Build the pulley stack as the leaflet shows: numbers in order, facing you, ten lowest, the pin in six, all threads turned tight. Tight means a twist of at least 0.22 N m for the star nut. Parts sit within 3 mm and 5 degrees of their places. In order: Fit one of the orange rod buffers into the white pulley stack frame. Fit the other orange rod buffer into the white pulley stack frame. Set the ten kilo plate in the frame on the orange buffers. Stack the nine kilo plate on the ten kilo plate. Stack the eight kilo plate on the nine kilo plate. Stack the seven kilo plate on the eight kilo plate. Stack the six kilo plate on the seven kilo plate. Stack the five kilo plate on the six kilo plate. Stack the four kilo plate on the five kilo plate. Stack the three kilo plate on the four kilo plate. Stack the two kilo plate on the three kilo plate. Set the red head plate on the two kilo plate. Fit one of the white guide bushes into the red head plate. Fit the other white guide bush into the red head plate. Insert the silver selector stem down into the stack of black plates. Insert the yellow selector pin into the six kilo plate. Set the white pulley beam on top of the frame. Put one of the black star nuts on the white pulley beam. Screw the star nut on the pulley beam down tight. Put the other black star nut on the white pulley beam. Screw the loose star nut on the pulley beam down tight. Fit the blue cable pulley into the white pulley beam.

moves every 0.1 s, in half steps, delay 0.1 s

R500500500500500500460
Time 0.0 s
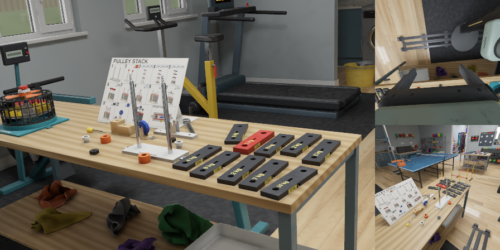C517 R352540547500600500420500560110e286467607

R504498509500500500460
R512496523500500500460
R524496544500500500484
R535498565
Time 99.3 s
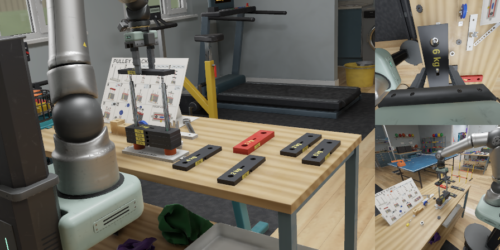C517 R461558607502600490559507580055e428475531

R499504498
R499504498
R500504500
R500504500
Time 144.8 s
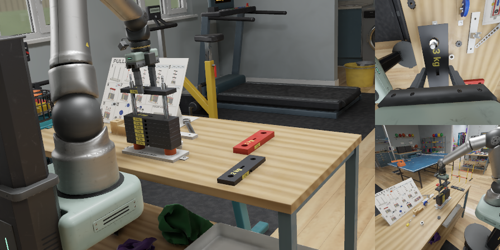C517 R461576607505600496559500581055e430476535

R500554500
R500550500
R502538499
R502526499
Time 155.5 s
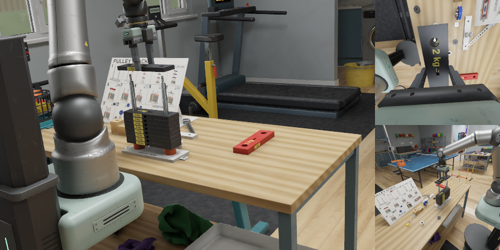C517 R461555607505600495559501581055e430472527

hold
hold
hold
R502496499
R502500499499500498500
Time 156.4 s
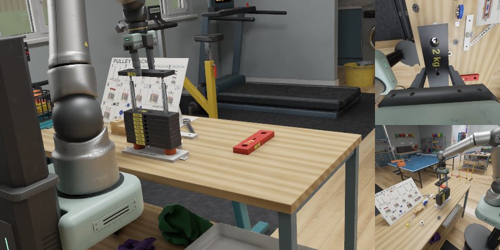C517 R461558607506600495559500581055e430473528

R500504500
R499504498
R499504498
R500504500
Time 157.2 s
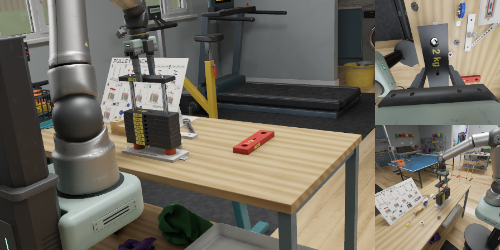C517 R461563607506600495559500581055e430473529

R500502500
R500502500
R500500500
R500498500502500499500
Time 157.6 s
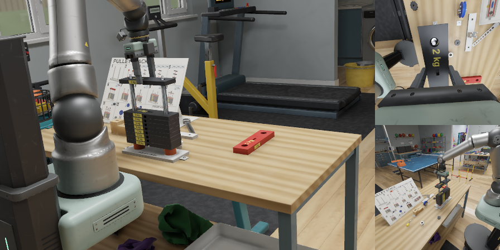C517 R461565607506600495559501581055e430474530

hold
hold
hold
R500508500
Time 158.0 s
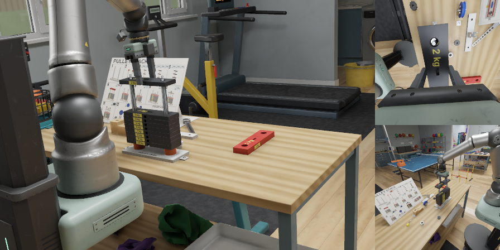C517 R461565607506600496559500581055e430473530

R500526500
R498544501
R500554500
R500560500
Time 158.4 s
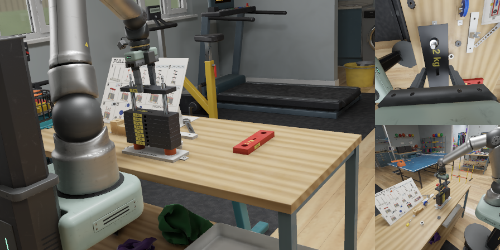C517 R461575607506600496559500581055e429475534

R500558500
R500548500
R500534500500500500500
R500520500
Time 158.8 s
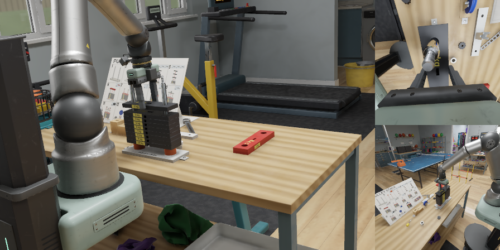C517 R461586607506600496559500581055e429478539

R500510500
R500502500
hold
hold
R500494500
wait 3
R500500500500500500513
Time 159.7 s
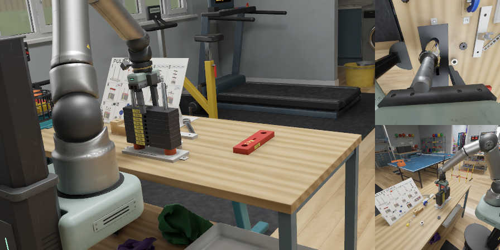C517 R461589607506600496559500581055e429479541

hold
hold
hold
R501502497
hold
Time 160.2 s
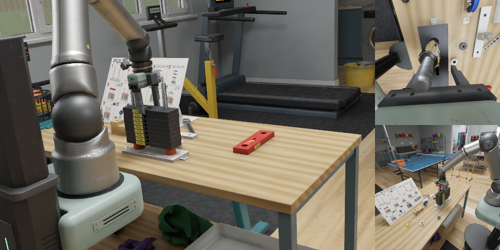C517 R461589607506600496559500581068e429479541

hold
hold
R500482500
R500462500
R500444500
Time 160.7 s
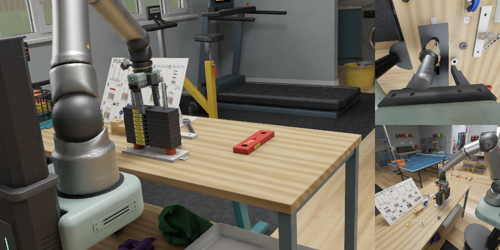C517 R461587607506600496559500581068e429478539

R500434500
R498428501
R500426500
R500426500
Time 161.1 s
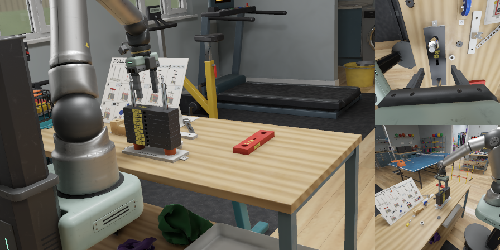C517 R461572607506600496559500581068e430474532

R502426499
R504426498
R512428501500496500500
R541442502500478500500
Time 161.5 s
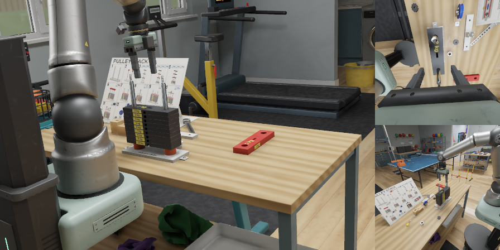C517 R462556607506600496559500581068e431472526

R578458503500458500500
R598482504500448500500
R605500503500442500500
R609516503499442498500
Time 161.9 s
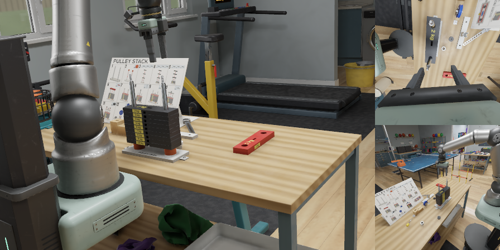C517 R479548607507600498531500595068e438473529

R612528504499444498500
R611538503500446500500
R609544503500448500500
R605552503500452500500
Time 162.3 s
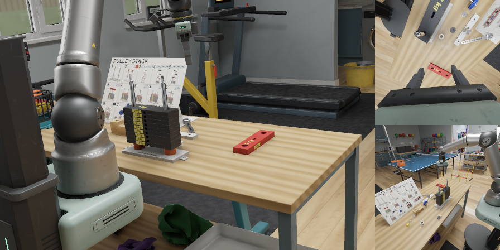C517 R503555608507600500489500599068e449478537

R600560503500452500500
R595566502500454500500
R589572503502454499500
R582582503502454499500
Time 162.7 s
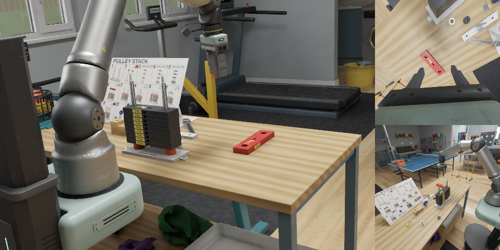C517 R525568609506600503455500589068e463487545

R577588502502454499500
R566596503500456500500
R555600502500462500500
R541602502502470499500
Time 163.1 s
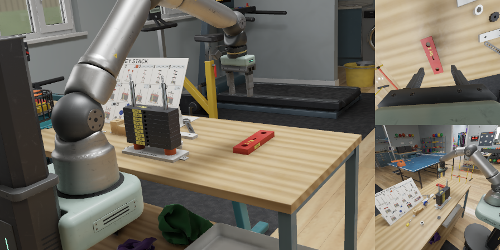C517 R539586609505600505430500572068e475496548

R531598500501478497500
R519584502499488498500
R509568500500494500500
R502546499
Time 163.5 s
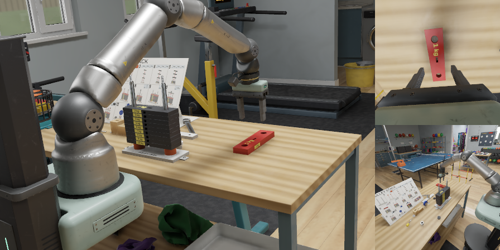C517 R547609610504600505419500558068e485509553

R500526500e501512511
R500512500
hold
hold
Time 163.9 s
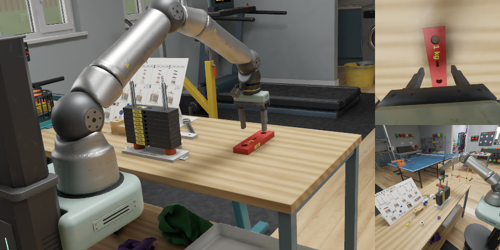C517 R547614609504600506418500558068e485511554

hold
hold
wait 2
R500518500
R500536500
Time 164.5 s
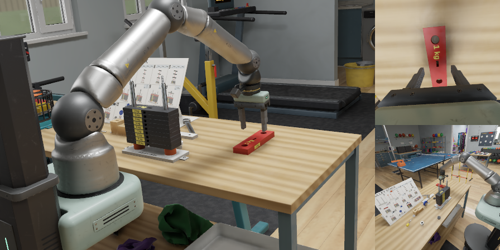C517 R547615609504600506418500558068e485512555

R500546500
R500546500
R501538502
R500528500
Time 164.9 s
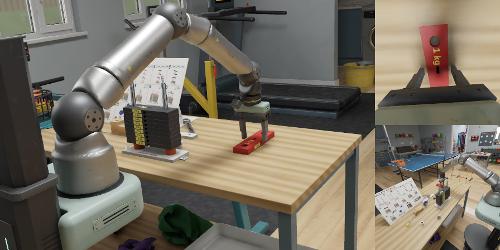C517 R547625609504600506418500558068e488517556

hold
R500504500
hold
hold
R498500501500500500460
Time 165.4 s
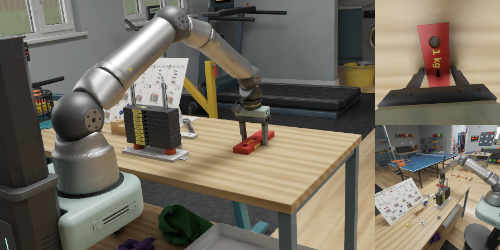C517 R547627609504600506418500558068e488518557

R500500500500500500460
R500500500500500500460
R502500499502500499490
R500496500502500499490
R502482499502500499490
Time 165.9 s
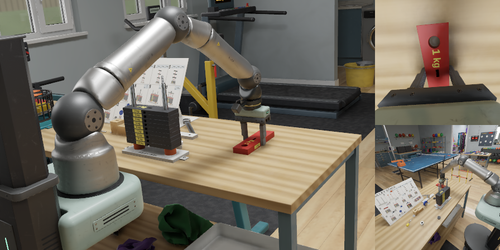C517 R547627610504600505418500558055e488518557

R500466500
R501454502
R501452502
R500468500
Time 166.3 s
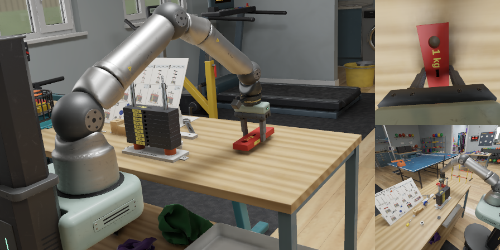C517 R547621609504600506418500558055e487514555

hold
R500494500
hold
hold
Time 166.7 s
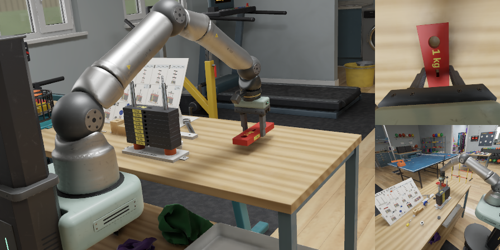C517 R547619610504600506418500558055e486513555

hold
R499476498
R497456499500502500500
R493428499500510500500
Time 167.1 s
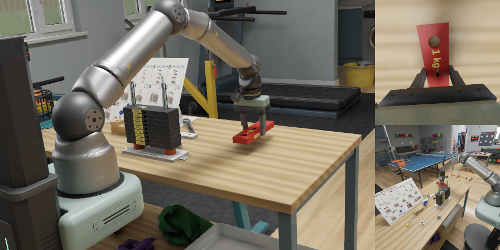C517 R547615609504600506419500558055e485511554

R485410501500518500500
R475396499499530498500
R465394497500542500500
R456398497500550500500
